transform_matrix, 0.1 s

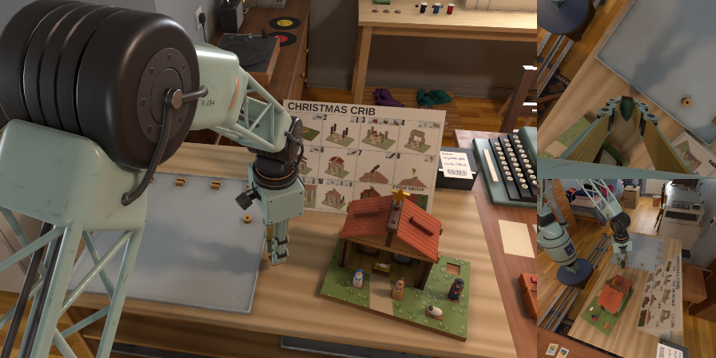R 829 -181 73, 1 1 -100, 87 50 1, 25. Base. Camera 185 -286 888, 73 13 -67, 16 -99 -2
matrix: -0.502 0.865 0.005 0.829 0.865 0.502 0.005 -0.181 0.002 0.007 -1.000 0.073; gripper: 0.025
base: 0.000 0.000 0.000

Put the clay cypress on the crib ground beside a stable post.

matrix: -0.502 0.865 0.006 0.829 0.865 0.502 0.005 -0.181 0.001 0.008 -1.000 0.077; gripper: 0.000
